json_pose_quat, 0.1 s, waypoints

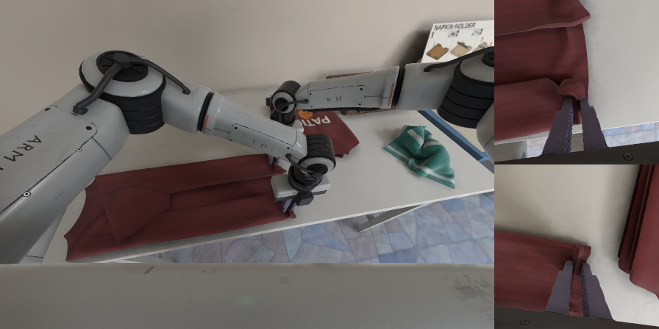R 510 -98 817, 1 0 -100, 17 -99 0, 15. L 329 -125 817, 0 -1 -100, 17 -99 1, 13. Base. Head 0 55. Camera 141 0 1311, 58 0 -82, 0 -100 0
{"right": {"position": [0.510, -0.098, 0.817], "rotation": [0.001, 0.996, 0.084, 0.003], "gripper": 0.015}, "left": {"position": [0.329, -0.125, 0.817], "rotation": [0.003, 0.996, 0.085, 0.001], "gripper": 0.013}, "base": [0.000, 0.000, 0.000], "head": [0.001, 0.959]}

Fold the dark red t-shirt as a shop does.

{"right": {"position": [0.510, -0.098, 0.814], "rotation": [0.000, 0.997, 0.083, 0.004], "gripper": 0.012}, "left": {"position": [0.329, -0.124, 0.815], "rotation": [-0.001, 0.996, 0.085, 0.001], "gripper": 0.012}, "head": [-0.004, 0.953]}
